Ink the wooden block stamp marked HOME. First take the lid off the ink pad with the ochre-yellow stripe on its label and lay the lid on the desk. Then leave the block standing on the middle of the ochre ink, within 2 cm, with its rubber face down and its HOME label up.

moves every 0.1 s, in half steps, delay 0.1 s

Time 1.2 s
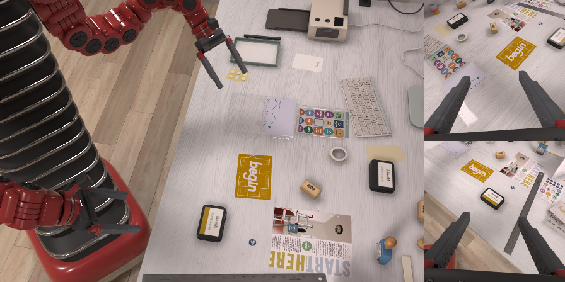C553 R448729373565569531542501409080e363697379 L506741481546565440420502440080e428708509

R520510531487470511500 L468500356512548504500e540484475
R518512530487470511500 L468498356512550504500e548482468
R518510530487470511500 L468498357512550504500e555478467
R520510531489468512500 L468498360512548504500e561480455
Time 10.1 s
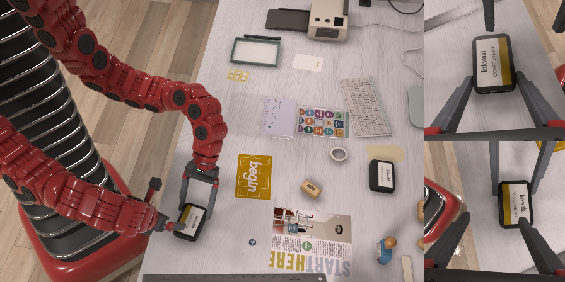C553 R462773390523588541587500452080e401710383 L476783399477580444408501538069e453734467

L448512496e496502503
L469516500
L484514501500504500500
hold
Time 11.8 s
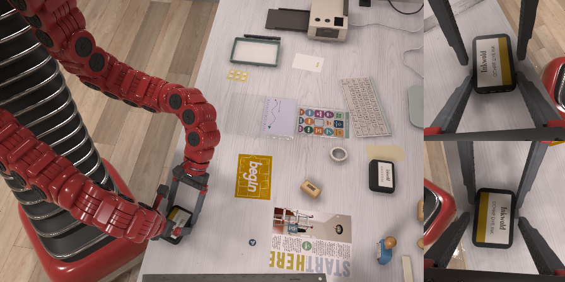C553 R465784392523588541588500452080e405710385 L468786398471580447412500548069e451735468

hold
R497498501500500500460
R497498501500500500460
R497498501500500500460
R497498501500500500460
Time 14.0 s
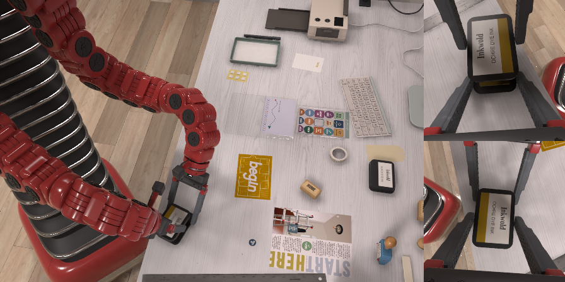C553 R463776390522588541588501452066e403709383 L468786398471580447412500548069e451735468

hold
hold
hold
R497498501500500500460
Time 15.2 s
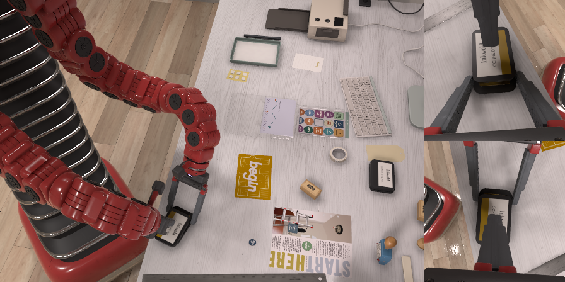C553 R463776390522589541588500452000e403709383 L468786398471580447412500548069e451735468

R497498501500500500540
R497498501501500498540
R498498499501500498539
hold
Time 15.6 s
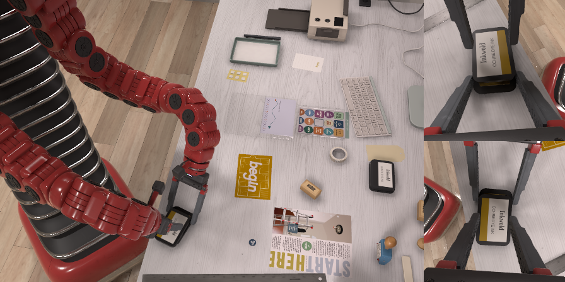C553 R463776390522589541588500452055e403709383 L468786398471580447412500548069e451735468

hold
hold
R496512498505498498500
R496528495512496495500
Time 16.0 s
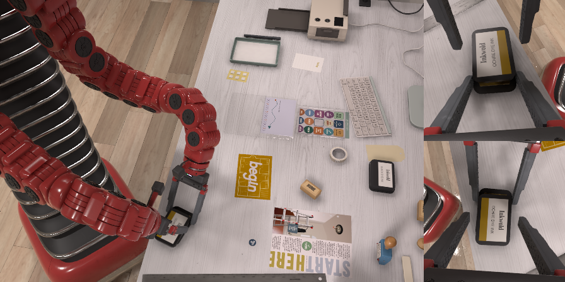C553 R463776390523588541588500452080e403709383 L468786398471580447412500548069e451735468

R496538495
R496538500
R496526503
R498512504
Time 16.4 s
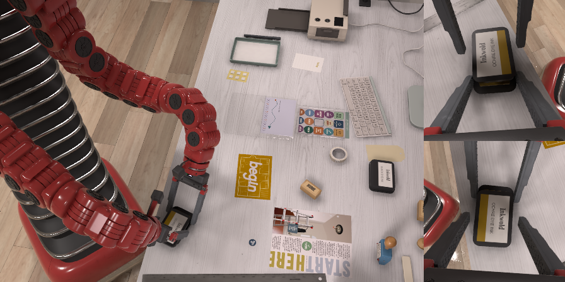C553 R463782389524585546588501453080e404708380 L468786398471580447412500548069e451735468

hold
hold
R497498501
hold
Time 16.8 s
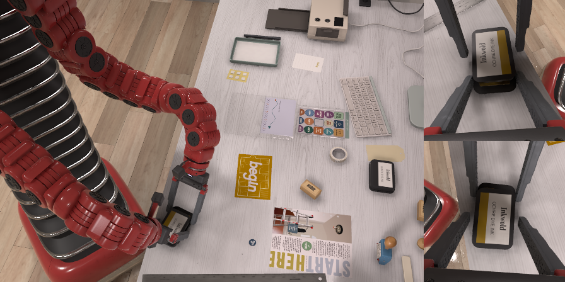C553 R463784389524586546588500453080e405707380 L468786398471580447412500548069e451735468

R497496501501500498460
R497496501501500498460
R497496501501500498460
R497498501500500500460
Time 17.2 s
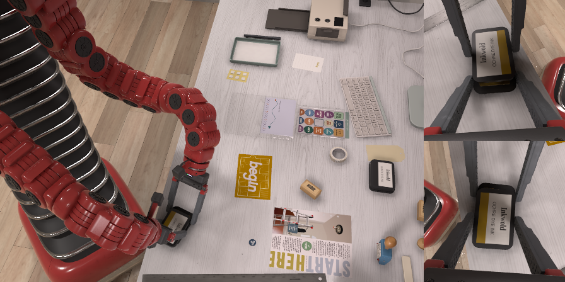C553 R463784389524585546588500453065e405708380 L468786398471580447412500548069e451735468

R497498501500500500490
R497496501500500500490
R497496501500500500490
hold
hold
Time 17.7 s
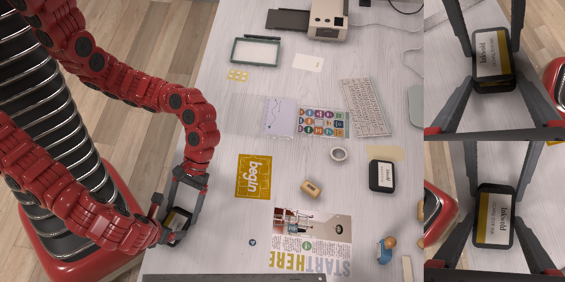C553 R463784389524585546588500453065e405707380 L468786398471580447412500548069e451735468

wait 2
R497488501
R499478502497500501500
R497468501492500503500
R496464503489500503500
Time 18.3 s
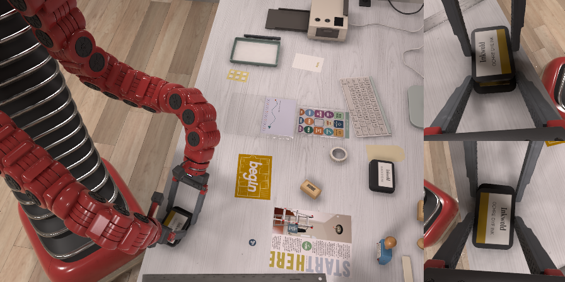C553 R463783389524586546588500453065e404708380 L468786398471580447412500548069e451735468

R496472503491500504500
hold
hold
hold
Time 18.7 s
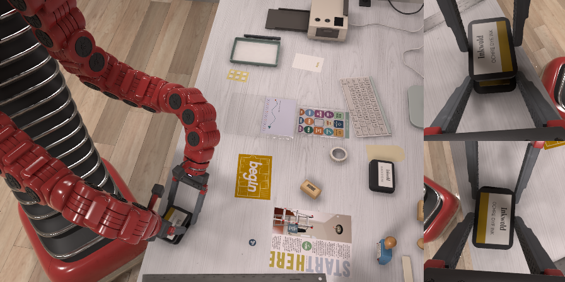C553 R463778390523588542588500453065e403709382 L468786399471580447412500548069e451735468

hold
L508486502500498500500
L521476502500494500500
L548476502500482500500
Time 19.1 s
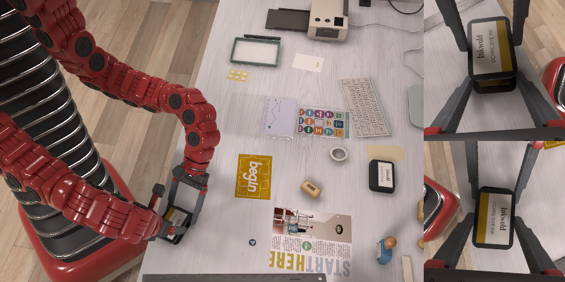C553 R463778389522588541588500453065e404709382 L468786398471580447412500548069e451735468

L570484504500472500500
L583492504500462500500
L588494505499460497500
L580498505499464497500
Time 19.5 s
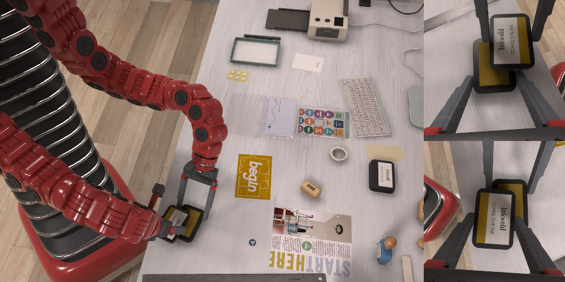C553 R463778389522588541588500453065e404709383 L477784399477580444407499537069e455733468

R496500500 L567504505499470497500
R497518501500502500500 L547512504
R499536502500504500500 L525516504
R498546504 L510514503501496498500
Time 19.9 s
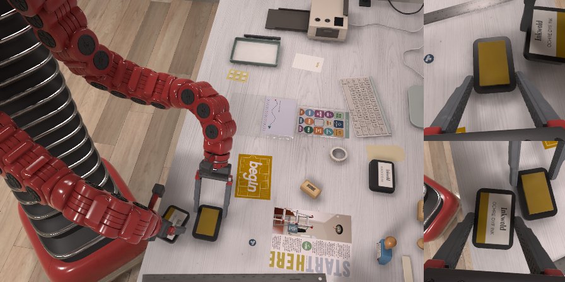C553 R463779389522588541588500453065e404709383 L489784399487579441402500521069e457732469

R499542502
R496526503
hold
hold
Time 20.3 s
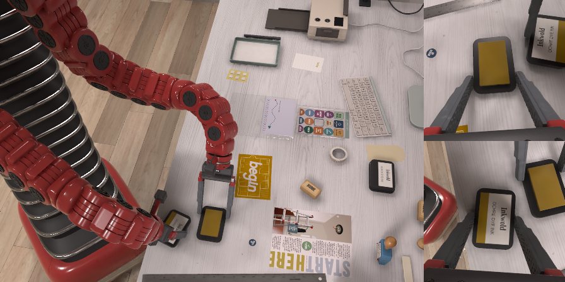C553 R463786390522588542588501452065e405709383 L491786400489580441402500519069e457733468

hold
R499498502500500500515 L498498499500500500511
hold
hold
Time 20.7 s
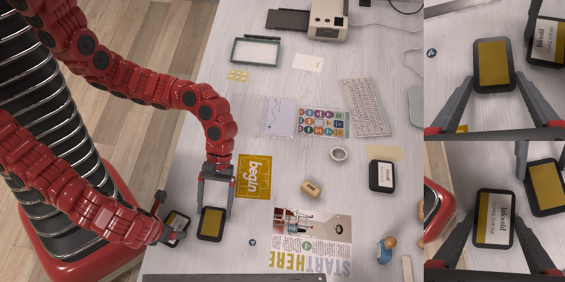C553 R463786390522588541588500452065e405709383 L491786400489580440402500519069e457733468

R497498501
hold
hold
R496482498 L499482502
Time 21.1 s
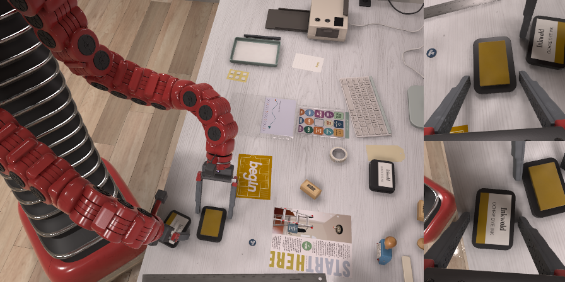C553 R463786390522588541588500452080e405709383 L491786400489580441402500519080e457733468

R493458492 L500456504
R488430480 L518432514500494500500
R478410468 L545420521500486500500
R475404458 L576434528500474500500
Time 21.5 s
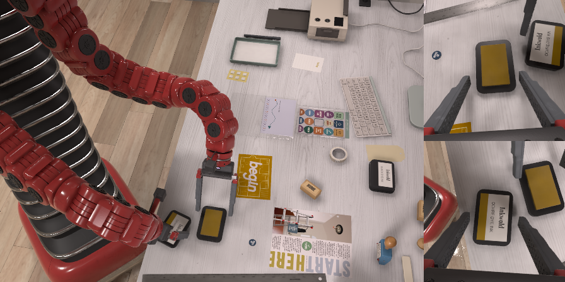C553 R463782389522589541588500452080e403710383 L492781400489580441402501518080e458731469

R474414455 L600456529498464499500
R477438466 L608478531497456501500
R485464477 L610492532496452500500
R491482491502500501500 L605496532496450498500
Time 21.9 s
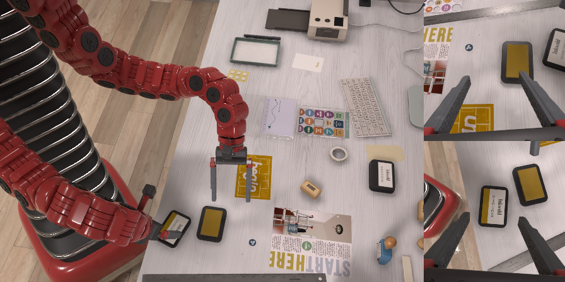C553 R459768382523589540587499451080e399707378 L505773404499579439400500502080e464726471

R495492497 L603496531497450496500
L602498530499448497500
L601500531499448497500
L603498532499448497500
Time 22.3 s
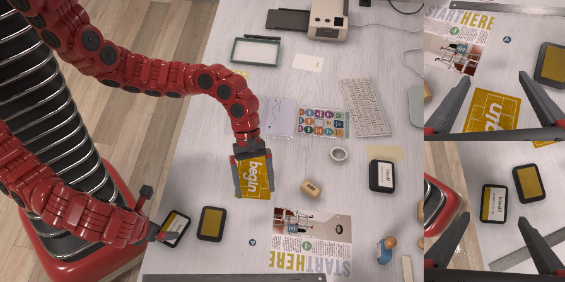C553 R458766381523588541587500451080e399706377 L522773409515578440403500476080e467725472

L602498534499450497500
L606498534499450497500
L609496533499450497500
L606498534499452497500
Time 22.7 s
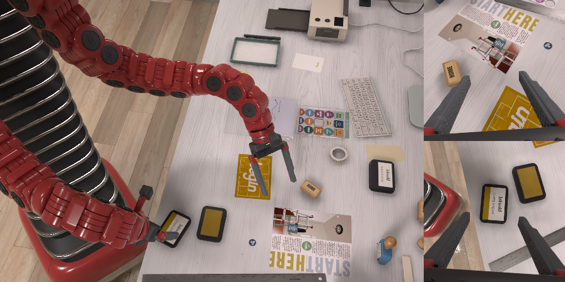C553 R458766381523588541587500451080e399706376 L539773414531578445413499451080e471722469

L592498531499460497500
L569496524500470496500
L536498516
hold
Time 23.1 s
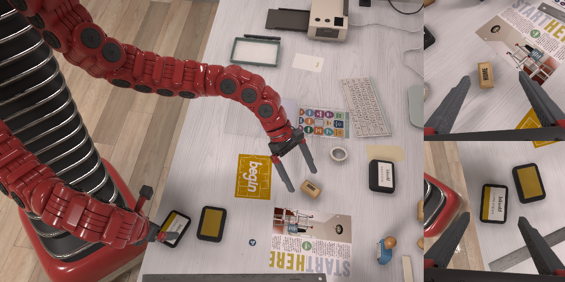C553 R458766381523588541587500451080e399706376 L554774418542577452426498433080e477717464

L503498504
hold
hold
L504516497500498500478
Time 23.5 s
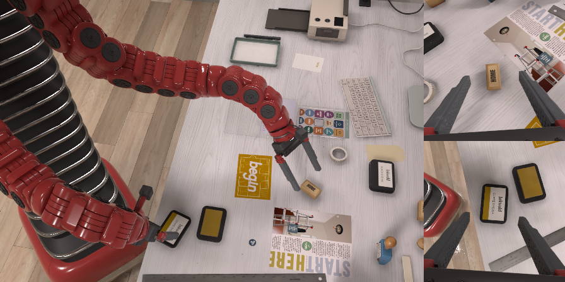C553 R458766381523588541587500451080e399706376 L557773419545577454429500430080e477716463

L509534496
L513550493
L511550492
L508544493
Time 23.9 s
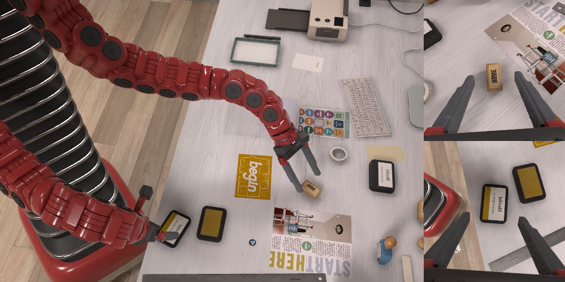C553 R458766381523588541587500451080e399706376 L558778418545577454429499429059e479716461

L505530494
L501518498
hold
hold
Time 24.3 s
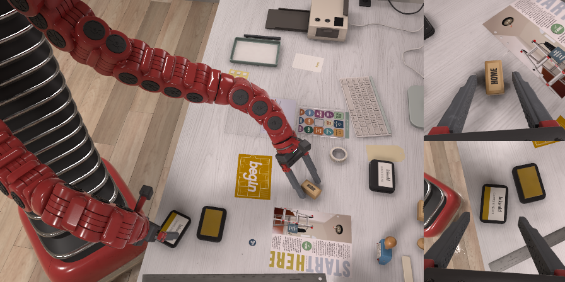C553 R458766381523588541587500451080e399706376 L560785417545577454429499429058e483714458

hold
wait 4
L495496502
hold
hold
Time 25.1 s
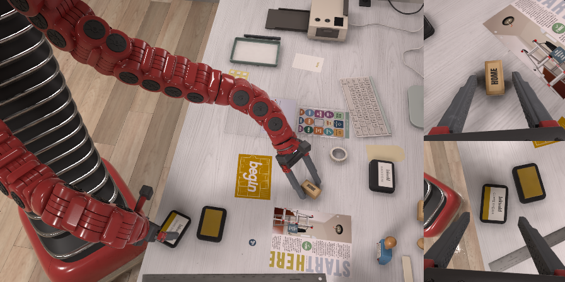C553 R458766381523588541587500451080e399706376 L560785417545577455429500429058e483714458

L497494501
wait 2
L498494499500500500460
L497496501500500500460
L497496501500500500460
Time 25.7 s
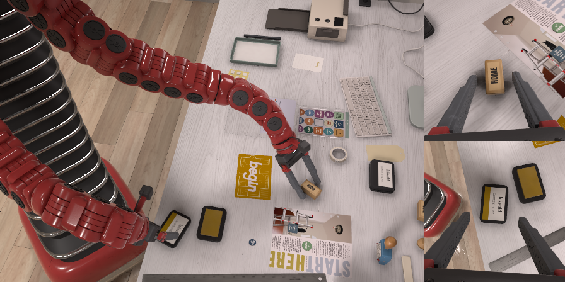C553 R458766381523588541587500451080e399706376 L560785418545577455429500429058e482714458

L497496501500500500460
L497496501500500500465
hold
hold
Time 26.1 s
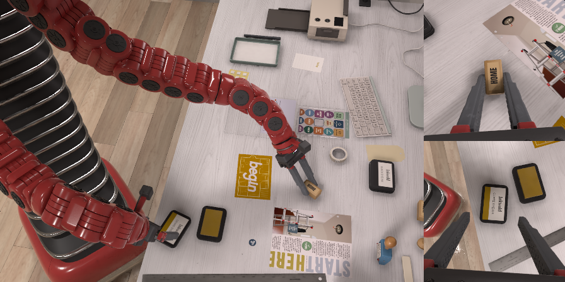C553 R458766381523588541587500451080e399706376 L560785417545577455429500429027e483714458

hold
L492468498498502499500
L482444495498506499500
L453434482498514499500e458518521
L416446470500524500500e442530533
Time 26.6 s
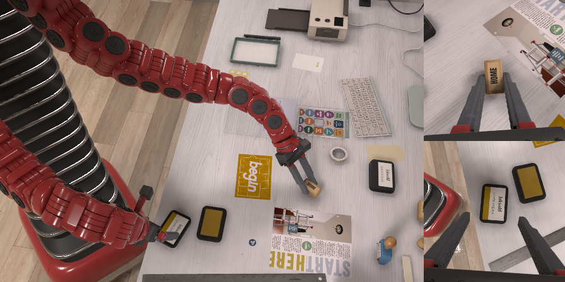C553 R458766381523588541587500451080e399706376 L559782417545577454429500430027e481715459

Re503498499 L384468458500536500500e438542542
L364486450500542500500
L356496448499548502500
L354498447496550503500
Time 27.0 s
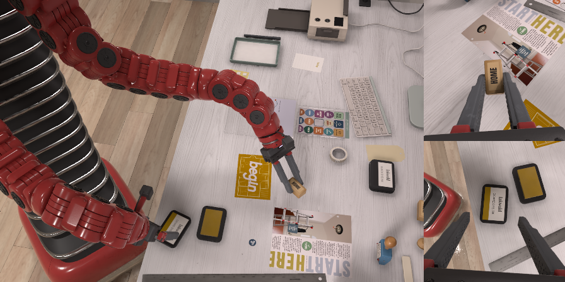C553 R458766381523588541587500451080e399706376 L545775412539577449419501441027e471721465

L352498447496552503500
L353500449498550504500
L353498449499550502500
L354500452499548502500
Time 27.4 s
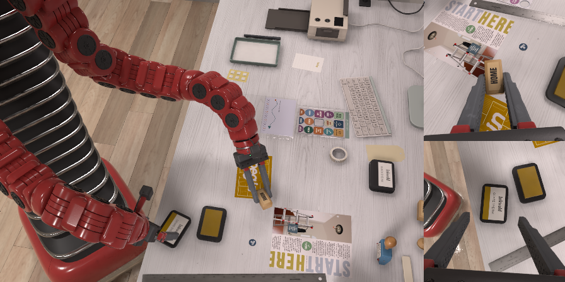C553 R458766381523588541587500451080e399706376 L522775404524577441407501464027e463727470

L357498451499544502500
L365500456499538502500
L388508465499528502500
L414516474498518504500e470516498
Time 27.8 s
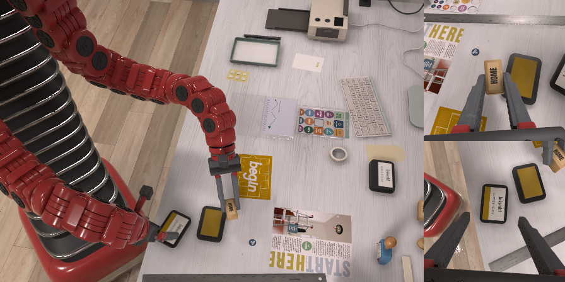C553 R458766381523588541587500451080e399706376 L500775397510577437401501486027e455731471

L448514482
hold
hold
hold
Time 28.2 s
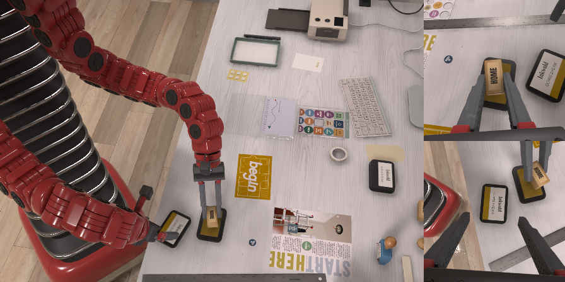C553 R458766381523588541587500451080e399705376 L490778393503577436400499494027e451733471

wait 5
L498498499
hold
hold
L497506501501500498500
L496516503
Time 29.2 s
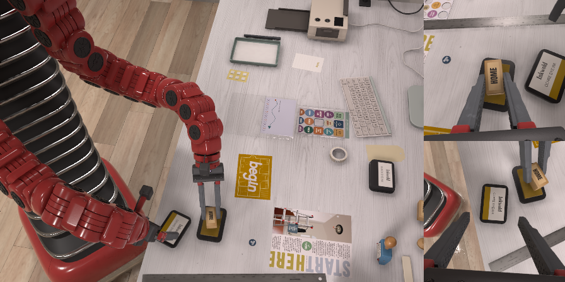C553 R458766381523588541587500451080e399705376 L489778393503577436400499494027e451733471

L496520503
L497518501
L497510501
hold
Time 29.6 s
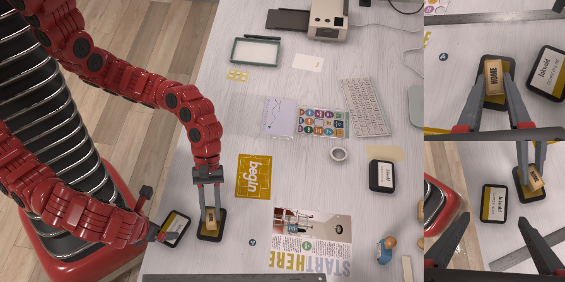C553 R458766381523588541587500451080e399705376 L489781393504577436400500494027e450734471

hold
hold
L500500500500500500540
L500500500500500500540
L500500500500500500540
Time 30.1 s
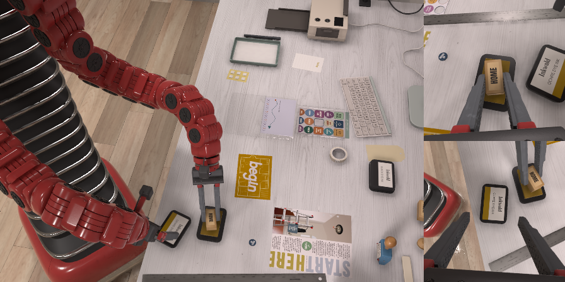C553 R458766381523588541587500451080e399705376 L489782393504577436400500494027e450734471

L498500499500500500540
L497498501500500500537
L497496501
hold
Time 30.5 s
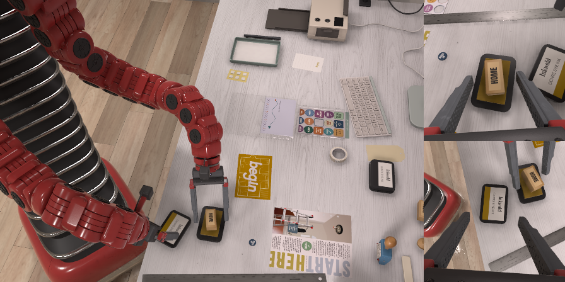C553 R458766381523588541587500451080e399705376 L489782393503577436400500494079e450735470

hold
L498484504
L497458510
L495428522
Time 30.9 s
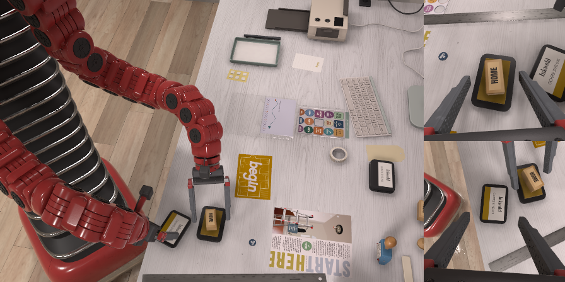C553 R458766381523588541587500451080e399705376 L489781394503577436400500494080e450734470

L494406538
L495404549
L496416552
L496440543
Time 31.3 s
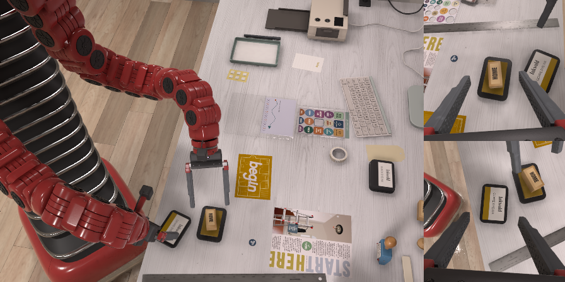C553 R458766381523588541587500451080e399705376 L489768399504577436400501494080e451730475

L495464527
hold
hold
hold
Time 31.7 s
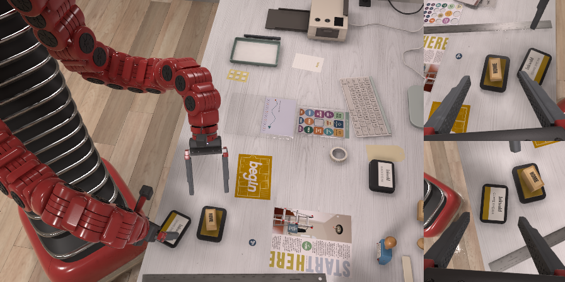C553 R458766381523588541587500451080e399705376 L489762403504577436400500494080e452728479

hold
hold
hold
hold
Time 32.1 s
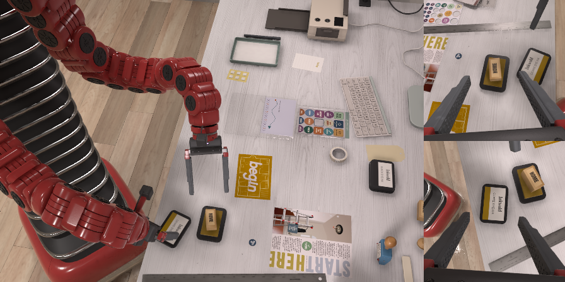C553 R458766381523588541587500451080e399705376 L489762403504577436400500494080e452727479

hold
hold
hold
hold
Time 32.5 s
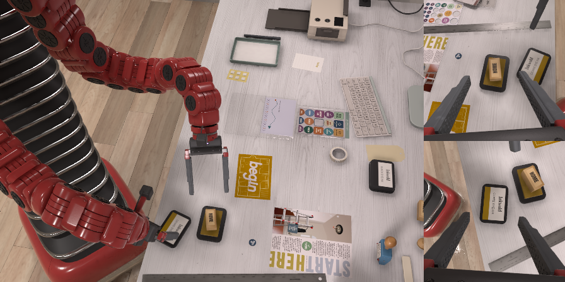C553 R458766381523588541587500451080e399705376 L489762403503577436400500494080e452727479

done
